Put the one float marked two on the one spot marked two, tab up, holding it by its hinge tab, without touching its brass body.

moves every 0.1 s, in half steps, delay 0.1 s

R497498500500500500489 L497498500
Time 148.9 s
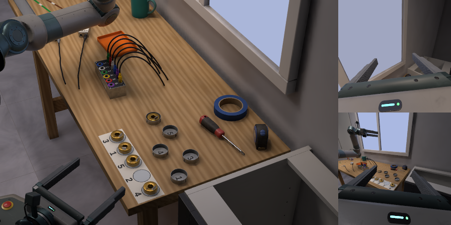C539 R459745484557507582581513443128e360797445 L503695639595507470471489405128e437758710

R498500510499500501500
R502502526497502503489
R508506550493502507500
R513512577487504509489
R519516604481506515500
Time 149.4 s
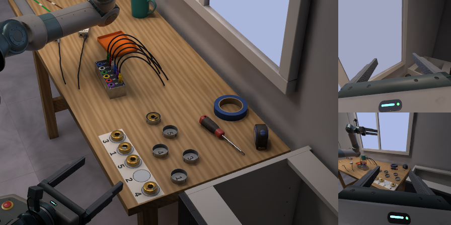C539 R460746489557510581580513442096e361797445 L503695639595507470471489405128e437758710

R522524628476508519490e542480513
R525528643472510523500e557470518
R524532651469512525489e574460525
R524536651466514528500e588448531
R524540651466514528489
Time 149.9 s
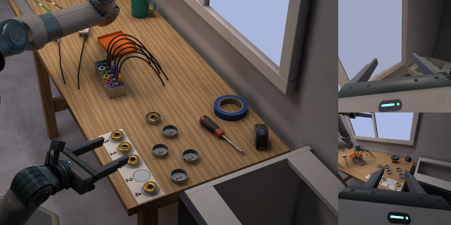C539 R465751515559533574575514435075e369793448 L503696639595507470471489405128e437758710

R523542650465514530500 L496496498
R522544648463514531489
R522546648462514529500
R520548647462514529490
R522552645463514528500e613428624
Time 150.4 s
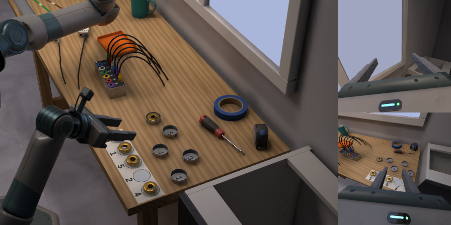C539 R471761549554564555565510424043e395776463 L503695639595507470471489405128e437758710

R520554644465512530489
R520558641468512527500
R521558635469512525490
R520558625471510521500e563434629
R519556613476508519500e551434618
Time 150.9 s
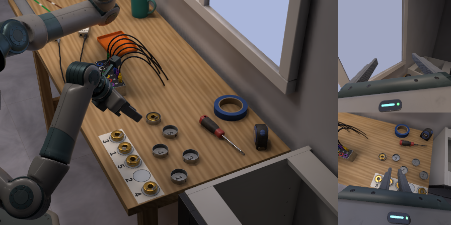C539 R475772574545582536557505418022e411766485 L503695639595508470471489405128e437757710

R518554597482506513500e537448599
R518548581488504508500e524476589
R515540567e515492570
R513534553499502501500e507506553
R509526540e504510540
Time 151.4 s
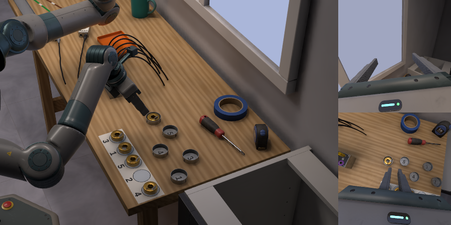C539 R479782593539589525554500416022e418757505 L503695639595507470471489405128e437757710

R507522529500500500500
R503514521
hold
hold
hold
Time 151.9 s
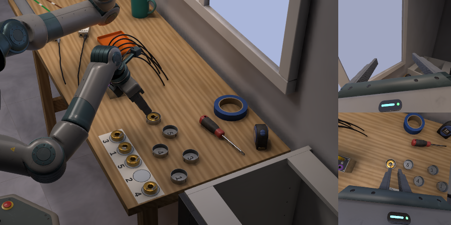C539 R481786598539589525554500416022e419758511 L503695639595507470471489405128e437757710

hold
hold
hold
R496496498
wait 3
R508504506
R521512514
R534524523
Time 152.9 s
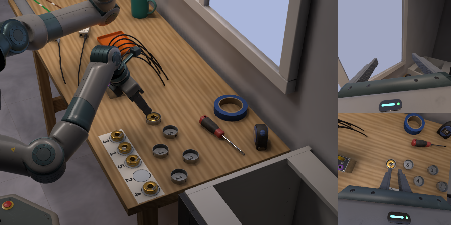C539 R481786598539589525554500416022e419758511 L503695639595507470471489405128e437757710

R540532529
R537540526
R527542521
R516536512
R508528506
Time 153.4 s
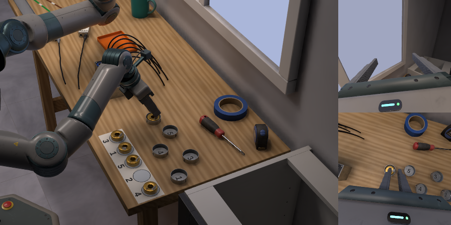C539 R488793603538589524554500416022e419759517 L503695639595507470471489405128e437757710

R503520503
R500514500
hold
R497502500
hold
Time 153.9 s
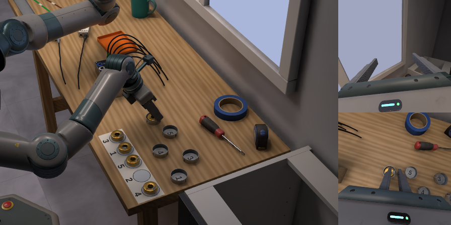C539 R490798604538589525554500416022e419762518 L503695639595507470471489405128e437757710

R497498500501500499492
hold
R499498499500500500494
R497498500500500500500
R497498500500500500497
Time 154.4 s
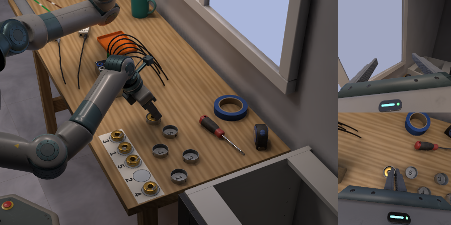C539 R490798604539589525554500416007e419762518 L503695639595507470471489405128e437757710

hold
R496496498500500500497
R497486497
R497474500
R497464500
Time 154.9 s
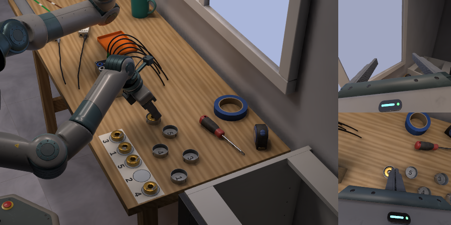C539 R490797604539589525554500416001e419761518 L503695639595507470471489405128e437757710

R497460500
R497460500
R499464499
R497474500
hold
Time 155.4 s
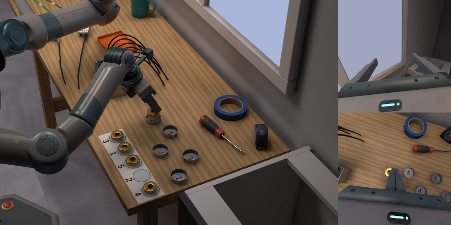C539 R490791604539589525554500416001e420757519 L503695639595507470471489405128e437757710

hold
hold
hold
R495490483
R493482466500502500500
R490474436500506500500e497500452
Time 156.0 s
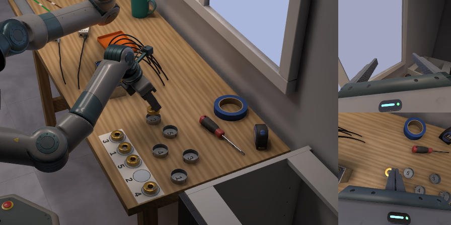C539 R490789603539589525554500416001e420756518 L503695639595507470471489405128e437757710

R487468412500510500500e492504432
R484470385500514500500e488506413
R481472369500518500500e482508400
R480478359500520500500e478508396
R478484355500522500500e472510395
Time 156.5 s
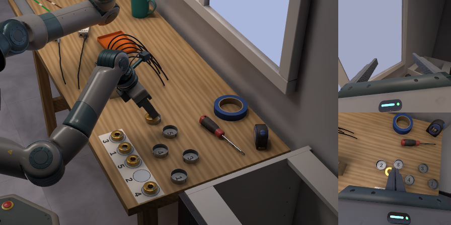C539 R488784586541589523548500412002e418757504 L503695639595507470471489405128e437757710

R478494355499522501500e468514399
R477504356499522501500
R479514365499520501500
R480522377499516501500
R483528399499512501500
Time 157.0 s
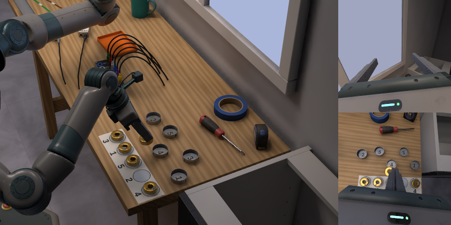C539 R484783558544589516535500406002e411760483 L503695639595507470471489405128e437758710

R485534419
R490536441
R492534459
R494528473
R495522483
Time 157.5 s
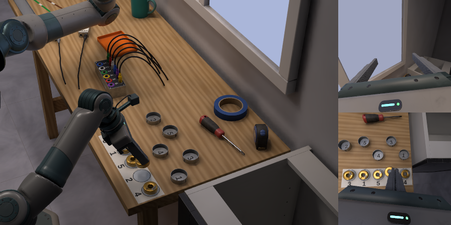C539 R482791541544589513530500404002e404766470 L503695639595507470471489405128e437758710

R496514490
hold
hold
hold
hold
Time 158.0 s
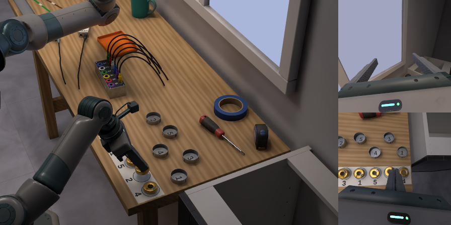C539 R482793539544589513530500405002e403767470 L503695639595507470471489405128e437758710

R497510500500500506500
R497520500497500511500
R497526500498498513500
R497524500498498510500
R496520498
R496514498
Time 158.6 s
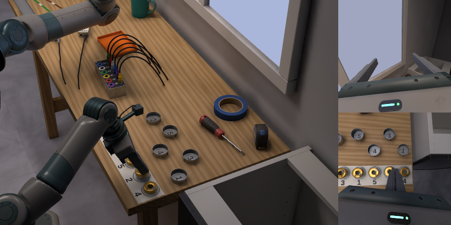C539 R482797539538591513530500405002e404767471 L503695639595507470471489405128e437758710

hold
hold
hold
hold
R497500500500500500518
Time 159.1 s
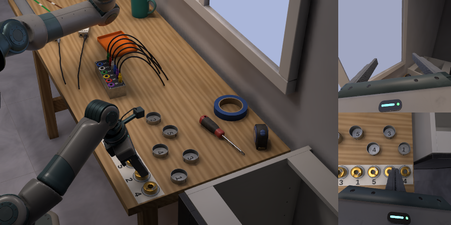C539 R481799539537592513531501405002e404768471 L503695639595507470471489405128e437758710

hold
hold
hold
R497494500
R496480498
R493458498
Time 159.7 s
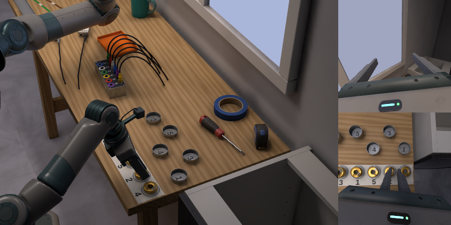C539 R481799539537592513531501405020e404768471 L503695639595507470471489405128e437758710

R482432495
R469410490
R457402485e501428472
R448404482500500500540e497422467
R448418482500500500540e489418458
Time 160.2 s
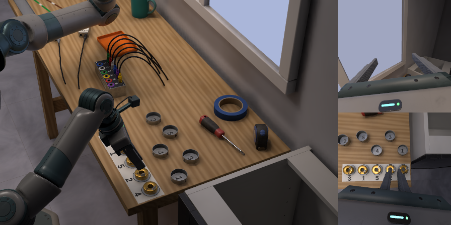C539 R478787538538592513530501405020e405761469 L503695639595507470471489405128e437758710

R450432484499500501540e486424461
R457446485499500501540e486438467
R462456488500500500540
R473470492501500501540
R485484495501500501540
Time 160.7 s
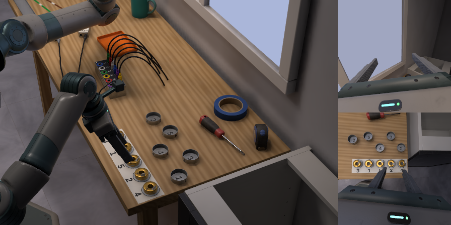C539 R469773535538592512530500405060e402747462 L503695639595507470471489405128e437758710

R492492497501500501540
R496498498500500500528
hold
hold
hold
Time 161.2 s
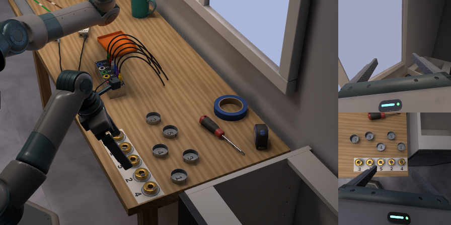C539 R467771535537592512530500405128e401745461 L503695639595507470471489405128e437758710

R497498500
hold
hold
hold
hold
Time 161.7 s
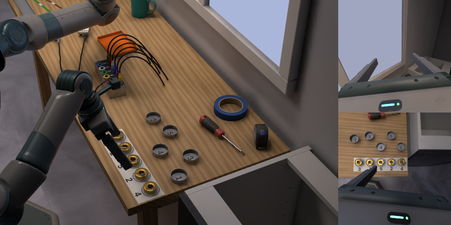C539 R467771535538592512530500405128e402745461 L503695639595507470471489405128e437758710

hold
hold
hold
hold
hold
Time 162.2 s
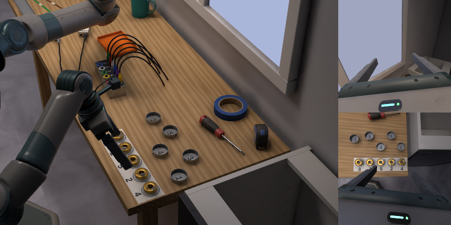C539 R467771535537592512530500405128e402745461 L503695639595507470471489405128e437758710

done
